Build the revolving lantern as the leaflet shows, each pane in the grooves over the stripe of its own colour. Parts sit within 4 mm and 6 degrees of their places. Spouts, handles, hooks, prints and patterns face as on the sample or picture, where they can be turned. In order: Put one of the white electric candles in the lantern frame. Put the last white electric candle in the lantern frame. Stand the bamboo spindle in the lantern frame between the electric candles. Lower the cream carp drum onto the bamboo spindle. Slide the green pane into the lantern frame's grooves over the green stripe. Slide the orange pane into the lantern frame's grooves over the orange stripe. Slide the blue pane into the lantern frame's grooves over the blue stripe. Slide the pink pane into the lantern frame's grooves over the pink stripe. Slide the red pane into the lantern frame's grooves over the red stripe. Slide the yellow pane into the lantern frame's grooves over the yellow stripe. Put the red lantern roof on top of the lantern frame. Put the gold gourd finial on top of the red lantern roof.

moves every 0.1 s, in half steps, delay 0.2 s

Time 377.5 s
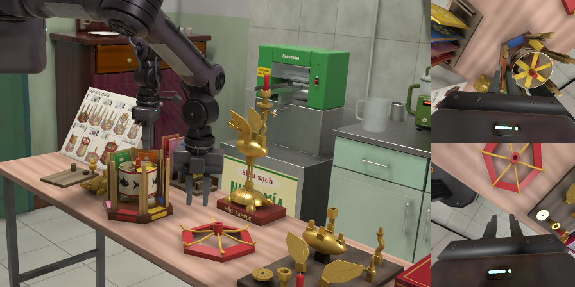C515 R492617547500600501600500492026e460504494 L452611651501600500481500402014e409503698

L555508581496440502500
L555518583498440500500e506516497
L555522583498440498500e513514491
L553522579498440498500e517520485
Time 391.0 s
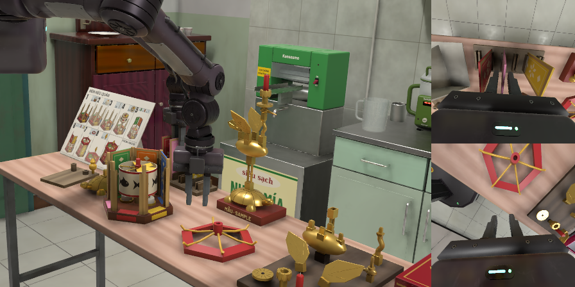C515 R492616547500600500600500492026e460504494 L473627698502600497570496429020e410511697

L496514498
hold
hold
L498496500500500498480
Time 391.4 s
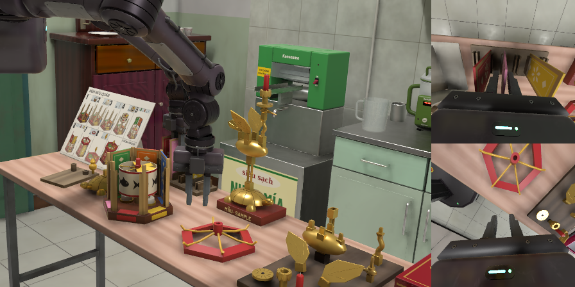C515 R492616547500600500600500492026e460504494 L473631698502600497570496429020e411516695

hold
L498498500
hold
hold
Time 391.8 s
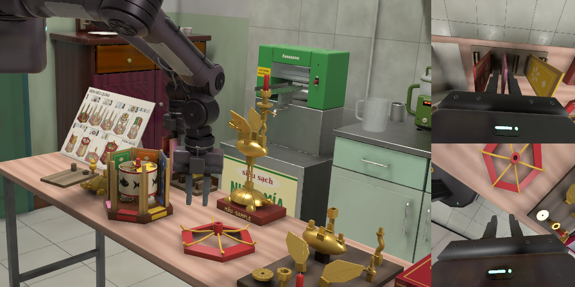C515 R492616547500600500600500492026e460504494 L473631698503600497570496429013e410516696

hold
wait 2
L496482500
L496460500
L498432500
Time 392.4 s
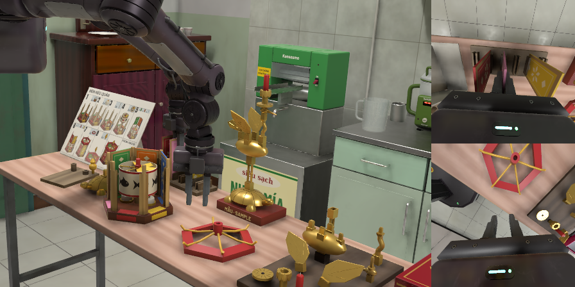C515 R492617547500600500600500492026e460504494 L473631698503600497570496428004e410516696

L496412498
L498398498
L496394496500498502500
L486400481500494502500
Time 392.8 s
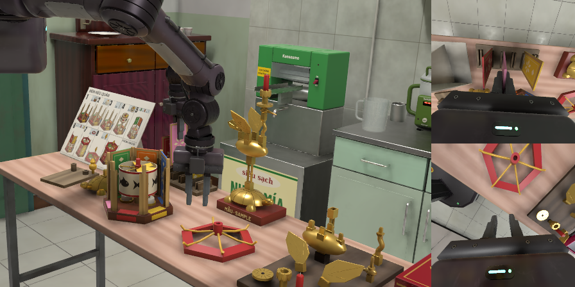C515 R492616547500600500600500492026e460504494 L473615698504600498570496429004e407508700

L475410462500486502500
L459436438502478502500
L449460419502472502500e483484509
L443478411500468502500e490492505
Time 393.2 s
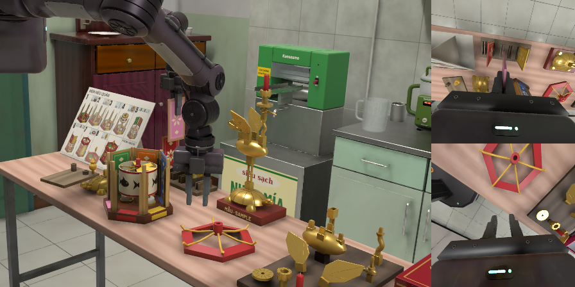C515 R492616547500600500600500492026e460504494 L468593690503600499577497436004e398496705

L444484409500466502500e494498503
L442488409500466502500e500504500
L442486409500466502500e508490495
L442484409500466502500e521480486
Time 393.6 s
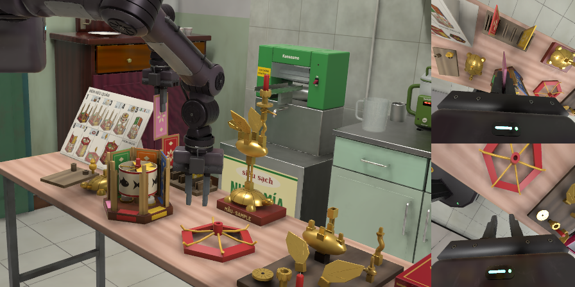C515 R492617547500600500600500492026e460504495 L458590673502600500589498454004e396495707

L442484409500466502500e528486482
L442486409500466502500e534486479
L444486409500466502500e543476470
L444486409500466502500e550464460
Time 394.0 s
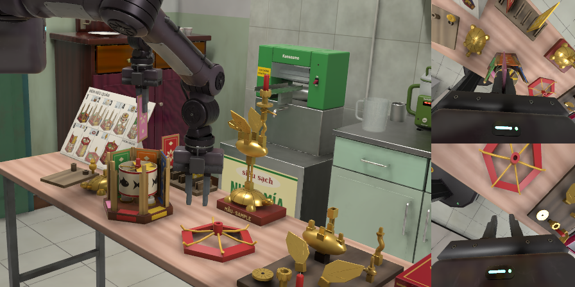C515 R492616547500600500600500492026e460504494 L444586650501600501598499481004e400492704

L441488411500466502500e552474456
L445498417500468502500e554494452
L452512428498472502500
L470526455498482502500
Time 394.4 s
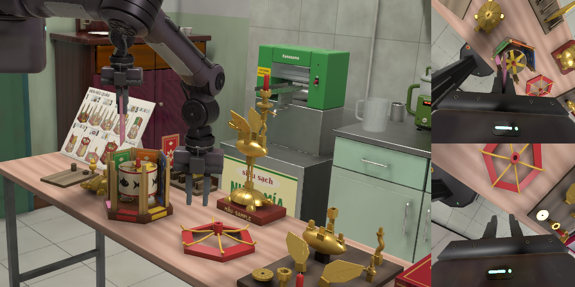C515 R492616547500600500600500492026e460504495 L432584631500600501600500506004e412487694

L485532485
L494520499
L498506502
hold
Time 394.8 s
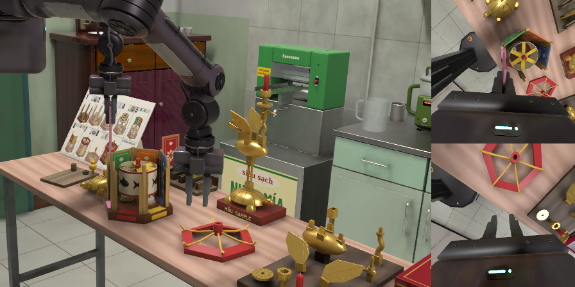C515 R492617547500600501600500492026e460504495 L428590624499600501599501514004e417490690

hold
L498504502500500498500
L498508504
L496514504500496498500
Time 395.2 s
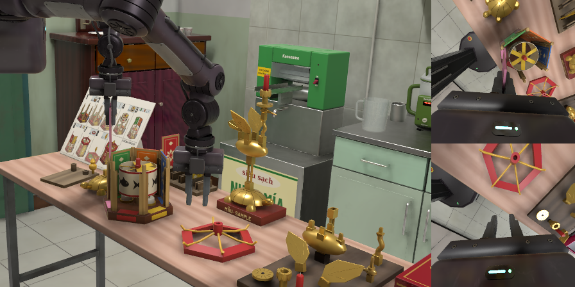C515 R492616547500600500600500492026e460504495 L429590624499600501599500514004e417491690

L496518504500490498500
L498522502500480500500
L498524502500472500500
L496526502500480500500
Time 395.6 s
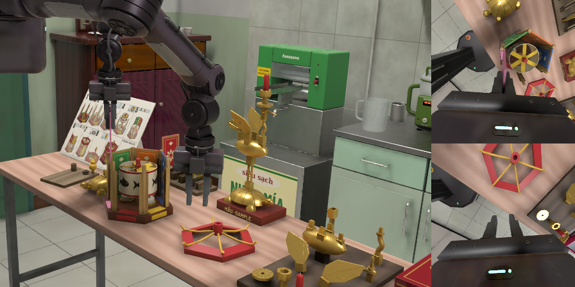C515 R492617547500600500600500492026e460504494 L428594625501600501598499519004e417493690

L496526500
L498516500
hold
hold
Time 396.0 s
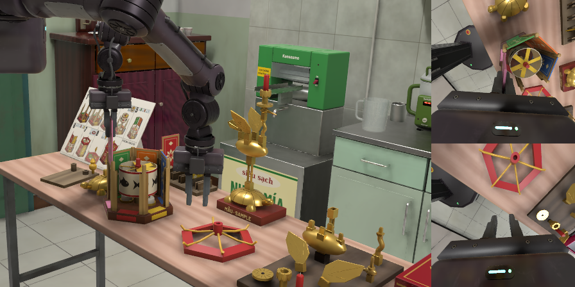C515 R492617547500600500600500492026e460504495 L428600625500600501595500530004e418498689

hold
hold
hold
L498500504
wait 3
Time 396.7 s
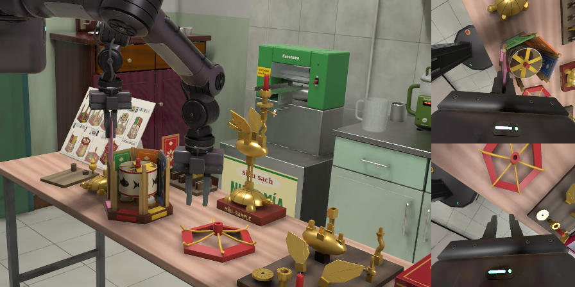C515 R492617547500600501600500492026e460504494 L428600625500600501595500530004e418498690

L498514502
L498534502e509514491
L498556502
L498572502
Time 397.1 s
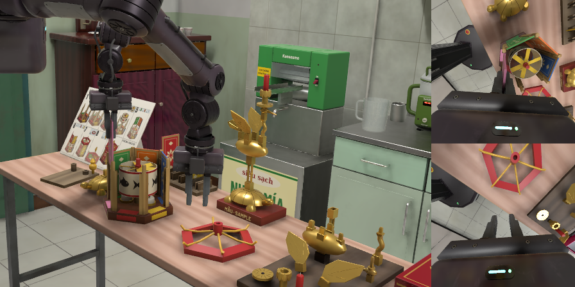C515 R492616547500600501600500492026e460504494 L428601625500600501595500530004e418499690

L496580502
L496578502
L496562500
L498546500
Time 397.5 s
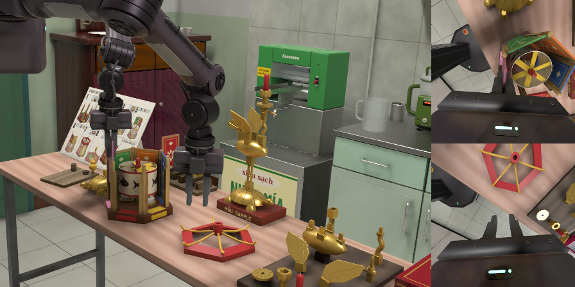C515 R492617547500600501600500492026e460504494 L428618625500600501595500530004e420510687

L498530500e503516494
L498520502e502506496
L498510502
hold
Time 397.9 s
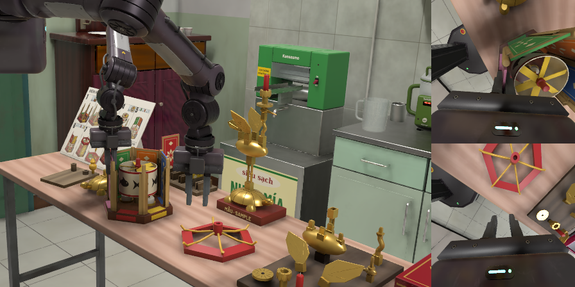C515 R492616547500600501600500492026e460504494 L428627625500600501595500530004e420515685

hold
L498500500500500500510
hold
hold
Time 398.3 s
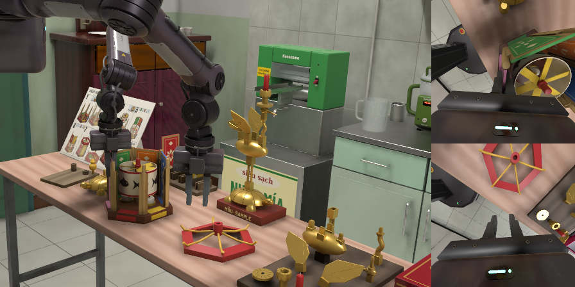C515 R492617547500600501600500492026e460504495 L428628625500600501595500530004e421515685

hold
hold
hold
hold
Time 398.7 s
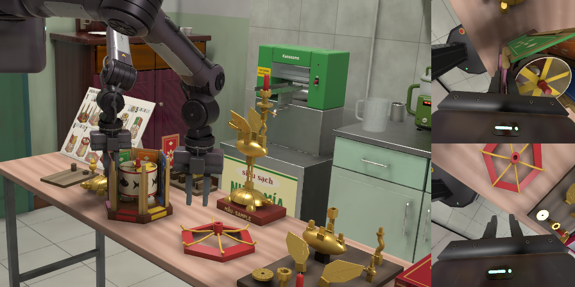C515 R492617547500600500600500492026e460504495 L428629625500600501595500530014e421515685

hold
L498482502
L498462502
L498436502
L498416504500502500500e494444518
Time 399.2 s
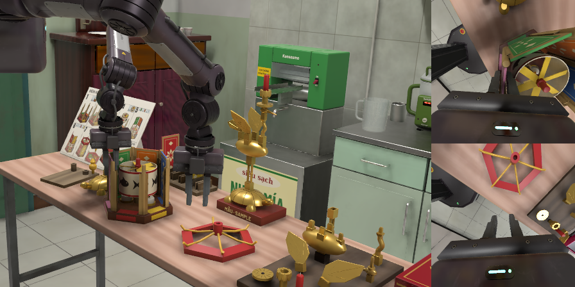C515 R492617547500600500600500492026e460504495 L428626625500600501595500530014e421514685

L506408519500508500500
L515414537500514500506
L527446565500524500500
L537480585500532500500
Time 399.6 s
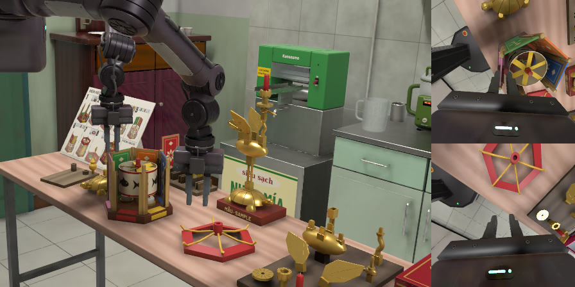C515 R492617547500600501600500492026e460504495 L430608628500600501597499526014e418503689

L542502596500536500500
L542510596500538498500e446506540
L542514596500538498500
L542512596500538498500e460510527
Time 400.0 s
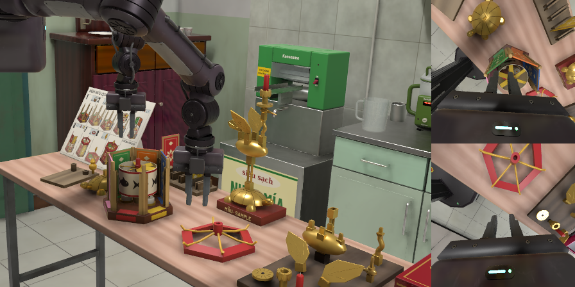C515 R492616547500600500600500492026e460504495 L438604646501600500600499502020e407496699

L544512596500538498500e464514523
L542516596500538498500
L542514594500540498500e485514509
L544510594500540498500e496512504
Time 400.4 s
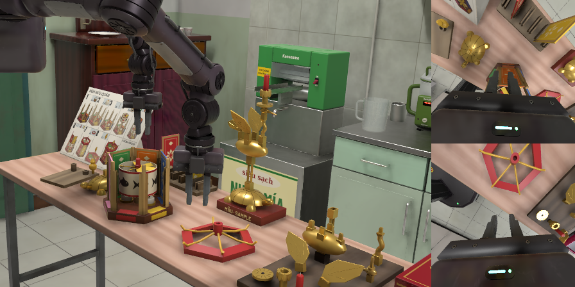C515 R492617547500600500600500492026e460504495 L448608668502600499597498474020e397498706

L540514594500538500500
L540514594500538498500
L539512588500536498500
L537508580500534498500
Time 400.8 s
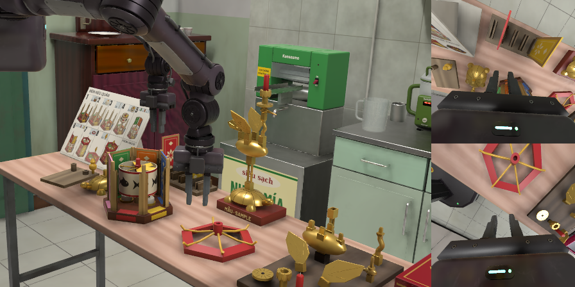C515 R492616547500600500600500492026e460503495 L457611689502600498585498447020e395501707

L529506561500526498500e525518488
L517504540500516500500
L505500516500508500500
hold
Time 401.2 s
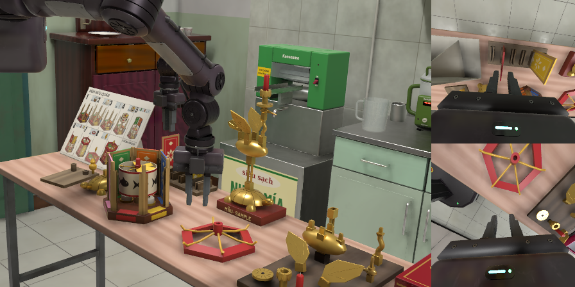C515 R492617547500600500600500492026e460504495 L465613705502600497571497430020e399502705

hold
hold
hold
L498500500
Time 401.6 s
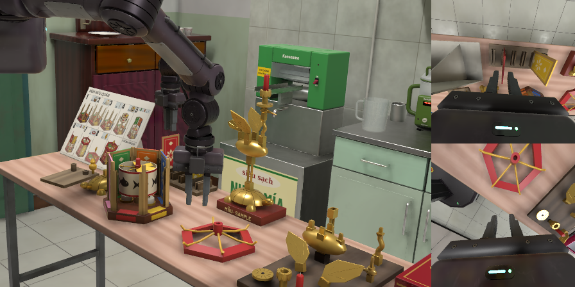C515 R492616547500600500600500492026e460504494 L465613706502600497570497428020e400503705

L498506500
L498518498500500498500
L498530498
L500534500
L500536498
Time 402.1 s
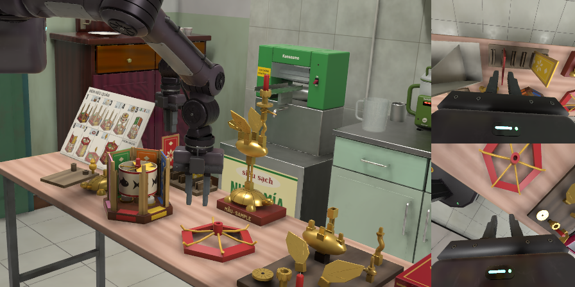C515 R492616547500600500600500492026e460504494 L465616706503600497570496428020e401505704

L500534496
L498534498
L498534498
L498532498
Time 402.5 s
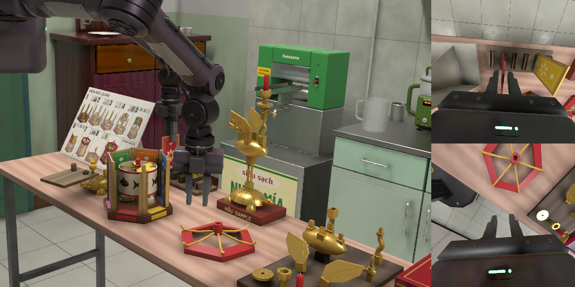C515 R492616547500600500600500492026e460504494 L466623706502600497570496428020e403509703

L498526498
L498518498
L498508500
hold
